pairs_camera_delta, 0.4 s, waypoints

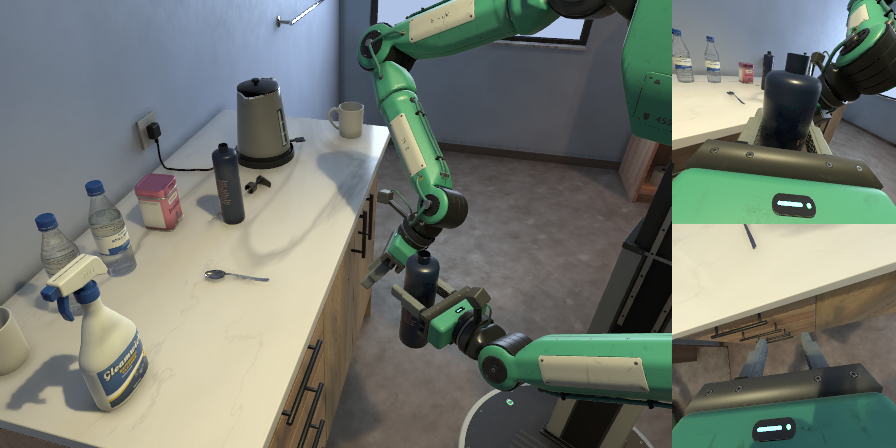R 72 102 1004, -59 63 51, 30 -41 86, 50. L 133 107 868, -60 -47 65, 80 -35 49, 55. Camera 850, 0 -81 -58

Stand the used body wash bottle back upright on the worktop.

R: position x=+34 y=-58 z=-105 rotation rx=-11.4 ry=+24.0 rz=-5.0 | L: position x=+0 y=+0 z=+0 grip=-5
